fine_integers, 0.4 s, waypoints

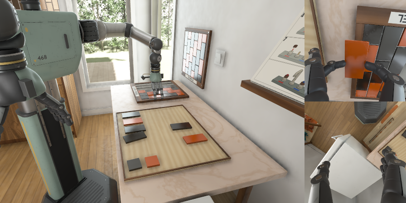R 469 -290 290, 0 0 -100, 0 100 0, 126, tips 0 -75 145, 23 74 147, 0 74 147, -23 74 147. L 332 507 65, 1 -1 -100, -70 71 -1, 42, tips 0 31 130, 23 -91 139, 0 -29 131, -23 -88 140. Base. Camera 860 -426 520, -46 77 -44, 86 51 0
46916,-28950,29017,-9,-31397,1,12610,0,-7531,14509,2303,7364,14674,0,7364,14674,-2303,7364,14674,33238,50727,6470,-11917,29023,-204,4217,0,3064,12965,2303,-9059,13897,0,-2923,13122,-2303,-8818,14013,0,0,0

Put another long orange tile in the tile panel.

46906,-28950,29020,-12,-31398,-7,12610,0,-7528,14510,2303,7360,14675,0,7360,14675,-2303,7360,14675,28953,59645,6350,-11884,28940,-326,2716,0,1964,12465,2303,-8939,13941,0,-1123,12322,-2303,-8180,14345,-14,17,3
